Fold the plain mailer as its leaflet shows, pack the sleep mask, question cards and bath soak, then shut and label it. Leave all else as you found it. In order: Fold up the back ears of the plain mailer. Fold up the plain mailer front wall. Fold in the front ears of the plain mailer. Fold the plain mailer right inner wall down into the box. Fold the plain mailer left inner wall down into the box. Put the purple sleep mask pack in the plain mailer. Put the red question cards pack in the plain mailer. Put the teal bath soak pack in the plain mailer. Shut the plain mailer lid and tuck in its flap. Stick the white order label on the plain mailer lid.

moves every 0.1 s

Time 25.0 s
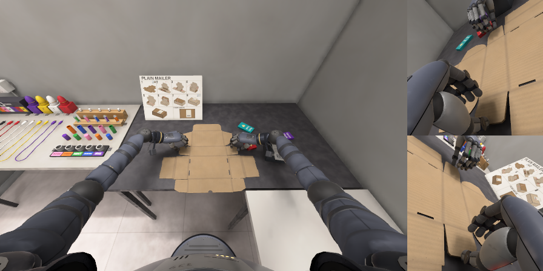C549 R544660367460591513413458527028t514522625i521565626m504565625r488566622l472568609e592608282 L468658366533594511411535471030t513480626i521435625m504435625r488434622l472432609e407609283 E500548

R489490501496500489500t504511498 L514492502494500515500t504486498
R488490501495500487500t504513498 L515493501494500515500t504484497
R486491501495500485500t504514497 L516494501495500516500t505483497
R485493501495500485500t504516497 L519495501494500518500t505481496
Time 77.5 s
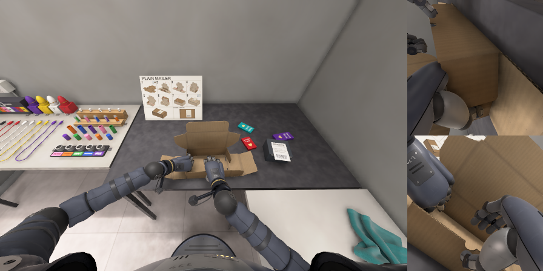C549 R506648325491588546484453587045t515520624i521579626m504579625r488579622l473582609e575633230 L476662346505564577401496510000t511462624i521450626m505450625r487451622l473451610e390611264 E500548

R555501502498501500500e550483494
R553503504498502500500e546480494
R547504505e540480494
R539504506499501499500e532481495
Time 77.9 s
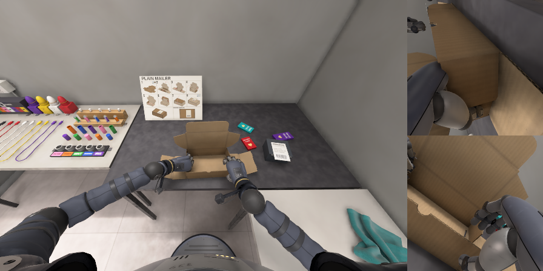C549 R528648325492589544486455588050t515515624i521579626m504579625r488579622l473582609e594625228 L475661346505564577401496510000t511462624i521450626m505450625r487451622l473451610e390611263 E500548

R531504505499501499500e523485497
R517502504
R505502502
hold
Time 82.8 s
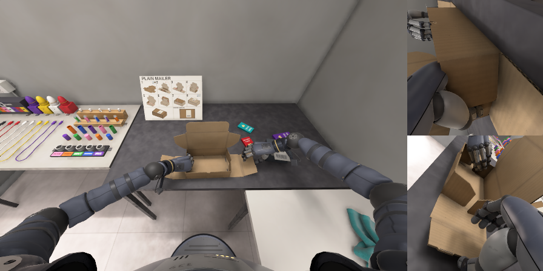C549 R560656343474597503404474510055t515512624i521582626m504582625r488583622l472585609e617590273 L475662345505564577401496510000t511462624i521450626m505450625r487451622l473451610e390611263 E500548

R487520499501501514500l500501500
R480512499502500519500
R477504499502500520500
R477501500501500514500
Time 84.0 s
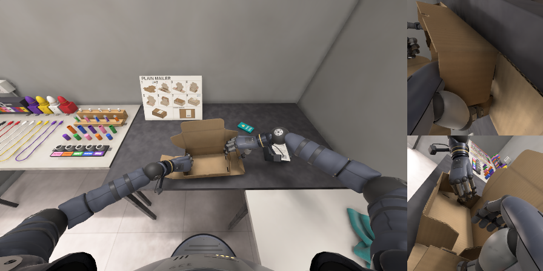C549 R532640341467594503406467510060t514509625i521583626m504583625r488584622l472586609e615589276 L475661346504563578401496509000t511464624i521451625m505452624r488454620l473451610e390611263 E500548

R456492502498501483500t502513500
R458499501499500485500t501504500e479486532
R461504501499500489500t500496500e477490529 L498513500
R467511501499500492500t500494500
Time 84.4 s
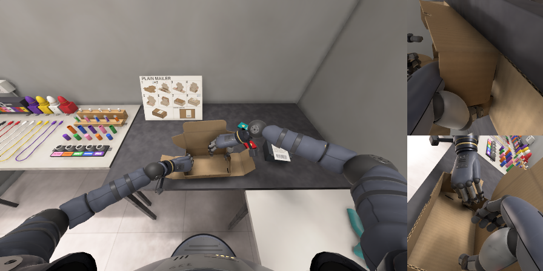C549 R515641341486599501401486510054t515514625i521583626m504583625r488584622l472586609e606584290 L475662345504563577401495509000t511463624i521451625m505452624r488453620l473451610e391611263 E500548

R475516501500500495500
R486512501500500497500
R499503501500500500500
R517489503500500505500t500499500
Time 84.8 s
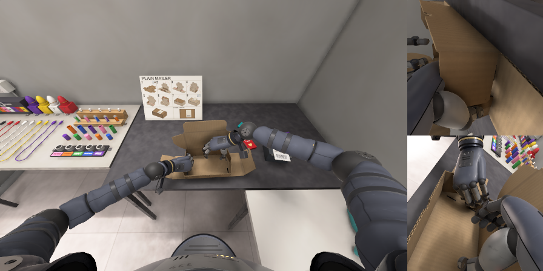C549 R512643341489599501401489510057t515511625i521583626m504583625r488584622l472586609e602585293 L475662345504563577401495509000t511463624i521451625m505452624r488453621l473451610e391611263 E500548

R535478502501500511500
R551478499501499514500
R561483496501497516500
R565491498501497515500e529499462
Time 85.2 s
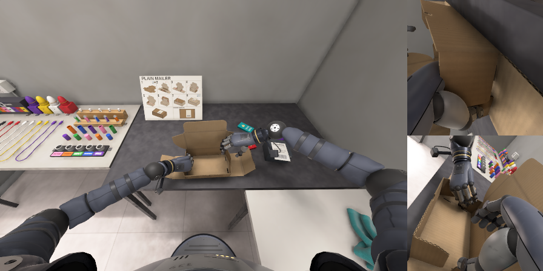C549 R533634339469595502405468507057t515511625i521583626m504583625r488584622l472586609e615585280 L475662346504563577401495509000t511463624i521451625m505452624r488453621l473451610e390611263 E500548

R566498501500498512500e522497469
R566506504500499510500e514500476
R562513504500500508500e508503483
R550518504500500506500e502505492
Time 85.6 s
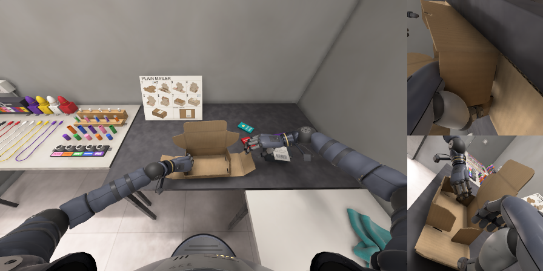C549 R557636340456590503410456506058t515511625i521583626m504583625r488584622l472586609e622584269 L475662345504563577401495509000t511463624i521451625m505451624r488453621l473451610e391611263 E500548

R536520503500500503500
R519514502499500501500
hold
R499502502
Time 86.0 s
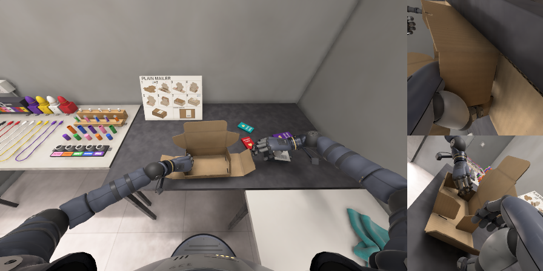C549 R567641340453588503412453506058t515511625i521583626m504583625r488584622l472586609e622586268 L475662345504563577401495509000t511463624i521451625m505451624r488453621l473451610e391611263 E500548

hold
R498501503500501499500t500503500i500496500m500496501r500496500l500494500
R493498503498506493500t500511500i500488500m500488501r500488500l500487500
R486495503495512487500t500511500m500488500r500488500l500487500 L497513500
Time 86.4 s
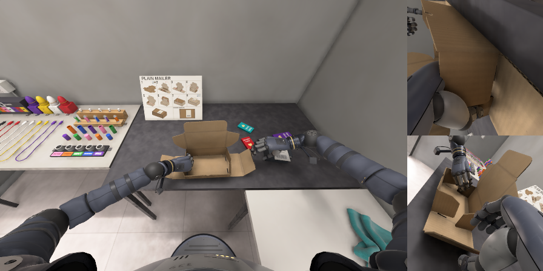C549 R566641340457590503410457510049t515514625i521578626m504578626r488579622l472580609e622585267 L475662345504563577401495509000t511463624i521451625m505452624r488453621l473451610e390611263 E500548

R482492503495515484500t500511500i500487500m500487500r500487500l500487500
R481492503495516483500t500511500i500487500m500487500r500487500l500487500
R481492503495517482500t500511500i500491500m500489500r500489500l500495500
R481493504494517483500t500505499i500493499l500495500
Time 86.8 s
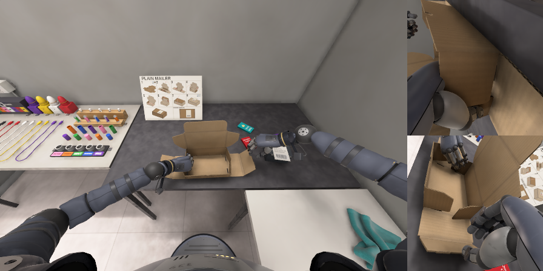C549 R559637341485599503408485537016t515530625i521562626m504561626r488561622l472565609e626577266 L475662345504563577401495509000t511463624i521451625m505451624r488453621l473451610e390611263 E500548

R481495505495519487500t500505499
R482498506496522491500m500499499
R484501506497523498500t500508498i500496499m500498499
R486504507498524504500t500501500i500501500m500500499
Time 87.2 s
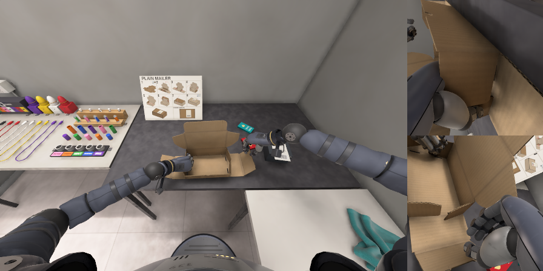C549 R552636342495600500423496564007t515536623i521557625m504558625r488560622l472562609e625574270 L475662345504563577401495509000t511463624i521451625m505451624r488453621l473451610e391611263 E500548

R488507506499524507500t500505499i500498500m500499500
R489507507500524508500t499498501i500502501m500501501e499506498
R488507507500524508500t500502500i500499500m500499500
R488508506500523507500t500498501i500501500m500501500
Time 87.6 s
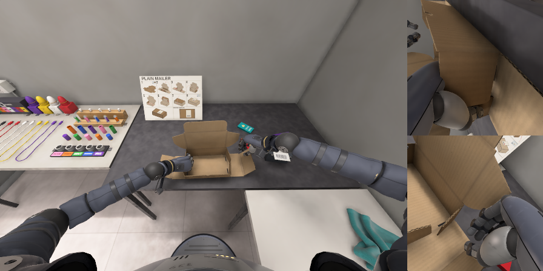C549 R546639344484599504451489586007t515536624i521558625m504558625r488560622l472562609e624577269 L475662345504563577401495509000t511463624i521451625m505451624r488453621l473451610e390611263 E500548

R488515507500521505500i500501500
R489522509502519503500
R491527509503515500500t500499500
R492527507503511498500
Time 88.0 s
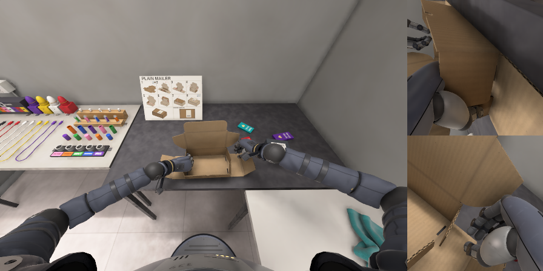C549 R542648347483598511474485595009t515535624i521559625m504559625r488560622l472562609e620588269 L475662345504563577401495509000t511463624i521451625m505451624r488453621l473451610e391611263 E500548

R490523504501507498500
R486518500498506498500
R483510497492509495500
R479503496487511492500
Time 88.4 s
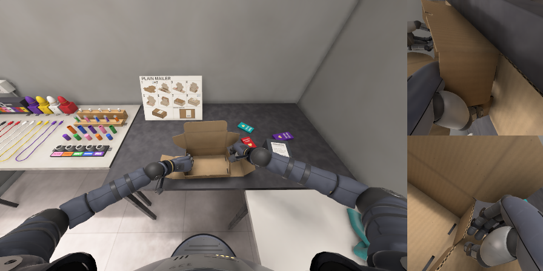C549 R536654346489599506485492599010t515535624i521559625m504559625r488560622l472562609e613597272 L475662346504563577401495509000t511463624i521451625m505451624r488453621l473451610e390611263 E500548

R475499498489511490500e470509530
R474500500496510490500
R475502502511507494500
R477504504525503498500
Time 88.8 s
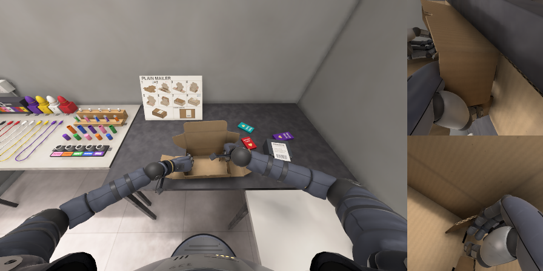C549 R527654346500599512498488599009t515535624i521559625m504559625r488560622l472562609e601602281 L476662345504563577401495509000t511463624i521451625m505451624r488453621l473451610e391611262 E500548

R480506507531500501500
R483506511531499501500e488522484
R486506513525499500500e488517490
R489505513518499500500e489512494
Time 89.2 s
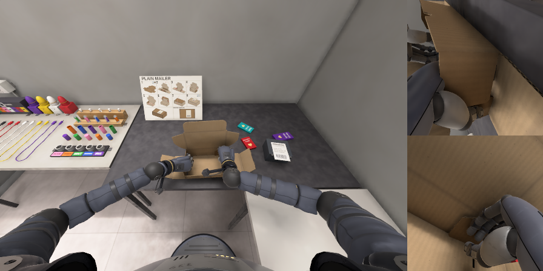C549 R520655351499587550498450587008t515535624i521559625m504557624r488560622l472562609e595611275 L475662346504563577401495509000t511463624i521451625m505451624r488453621l473451610e390611263 E500548

R494503509509499500500m500502501
hold
Rm500505502
R500501502
R505496495494500500500m500506502
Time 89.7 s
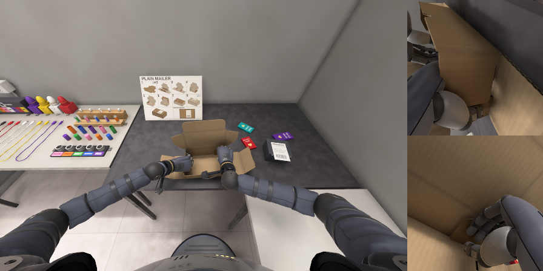C549 R519655352499584554498446584008t515535624i521559625m504557625r488560622l472562609e594613274 L475662346504563577400495509000t511464624i521451625m505452624r488453620l473451610e390611263 E500548

R510489487489499500500
R507478483488498499500
R501471482490497499500m501500500
R495470485493497499500m500498499e508487509
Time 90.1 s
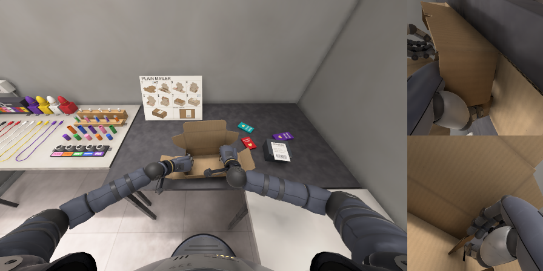C549 R522648345498590543496457590011t515535624i521559625m504562626r488560622l472562609e600609274 L475662346504563577400495509000t511463624i521451625m505452624r488453621l473451610e390611263 E500548

R493473489495497499500
R494485495
R498496500498499500500m500499500
hold
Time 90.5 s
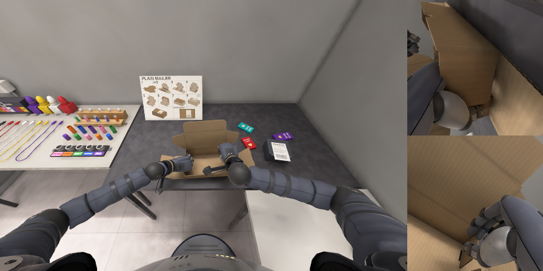C549 R520639340498593537493463592010t515535624i521559625m504560625r488560622l472562609e601606277 L475662346504563577400495509000t511463624i521451625m505452624r488453621l473451610e391611263 E500548

hold
hold
hold
R490500491501499500500t500495500i500505500m500505500r500505500l500505500
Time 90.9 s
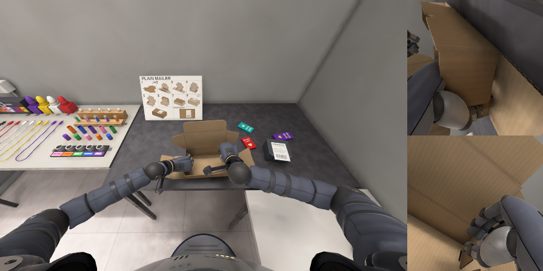C549 R520639341497593537492463593010t515535624i521559625m504559625r488560622l472562609e601605277 L475662346504563577400495509000t511463624i521451625m505452624r488453621l473451610e391611263 E500548

R480499480502497500500t500486500i500513500m500513500r500512500l500510500
R475498475503496500500t500481500i500519500m500519500r500517500l500518500
R475499475503496500500t500485500l500515500
R475500474502496501500r500509499e486511498
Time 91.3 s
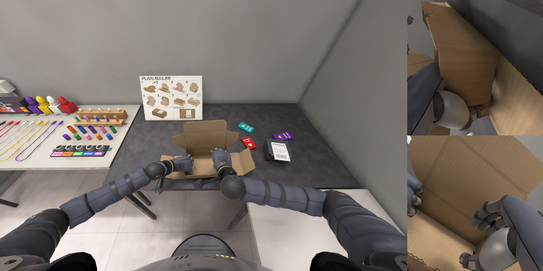C549 R509638329495591541487459590047t515516624i521578625m504578625r488577622l472580609e596611275 L475662346504563577400495509000t511463624i521451625m505451624r488453621l473451610e391611263 E500548

R476502475503496501500e486511498
R477508482504497500500r500502500
R479517488504498501500
R482523495505499501500
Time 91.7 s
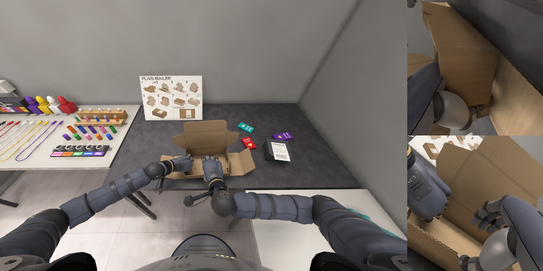C549 R501641322492589545484454587050t515514624i521579625m504579625r488580622l472582609e590616274 L475662346504563577400495509000t511463624i521451625m505451624r488453621l473451610e391611263 E500548

R486525500505499501500
R488521506504499501500
R490515510503500501500
R494506514e494499507
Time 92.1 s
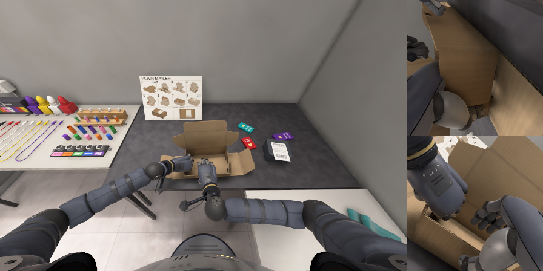C549 R495650323491585551485448584050t515514624i521579625m504579625r488580622l472582609e585620271 L475662346504563577400495509000t511463624i521451625m505451624r488453621l473451610e391611263 E500548

R497500517
R499498518498500500500
R499499515497500499500
R500499512t501507500
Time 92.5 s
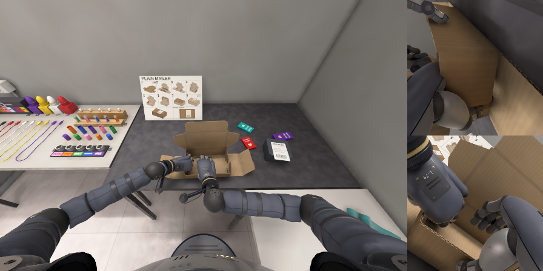C549 R494649329491587549484450585059t515506624i521579625m504579625r488580622l472582609e584618275 L475662346504564577401495509000t511463624i521451625m505451624r488453621l473451610e390611263 E500548

Rt500511500
R500501505500500500500t501513500
Rt501514500
Rt501515500
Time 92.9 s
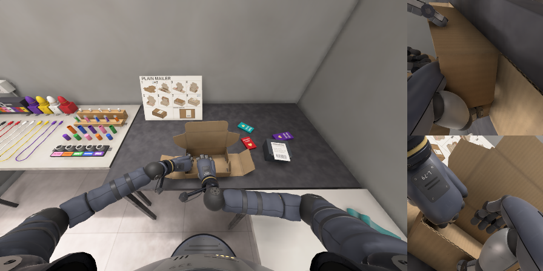C549 R495649329491587548484451586057t515508624i521579625m504579625r488580622l472582609e584618276 L475662346504563577401495509000t511463624i521451625m505451624r488453621l473451610e390611263 E500548

Rt501516500
Rt501516499
R500500505t501515499
Rt501515499
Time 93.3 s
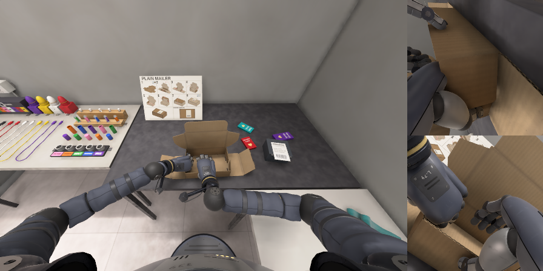C549 R495649329491587548484451586053t514511625i521579625m504579625r488580622l472582609e584618276 L475662346504563577401495509000t511463624i521451625m505451624r488453621l473451610e390611263 E500548

Rt502515499
R500500507t502516499
R500501509
R500501510t502516498
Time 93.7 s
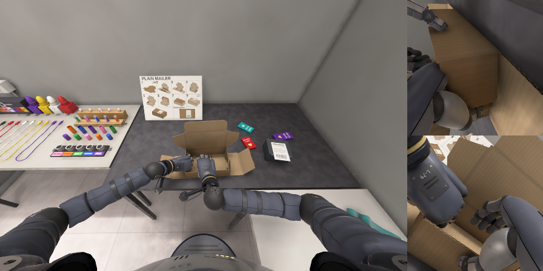C549 R495649330491587548484451586052t514513625i521579625m504579625r488580622l472582609e584618276 L475662346504563577401495509000t511463624i521451625m505451624r488453621l473451610e390611264 E500548

R500501509
hold
R500500507t502516498
R502498500500501500500
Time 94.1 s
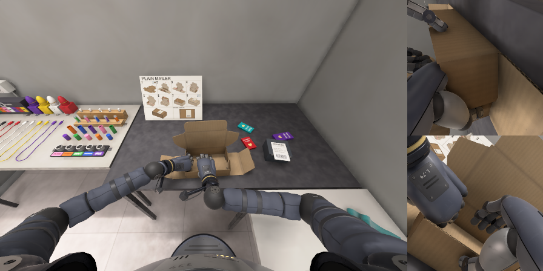C549 R495649330491587548484451586051t514513624i521579625m504579625r488580622l472582609e584618276 L475662346504564577401495509000t511463624i521451625m505451624r488453621l473451610e390611264 E500548

R506496493499500500500t502516498
R518491491496497499500e522489498
R532486494493493498500e540476501
R546482502490487496500t500502500e558458502
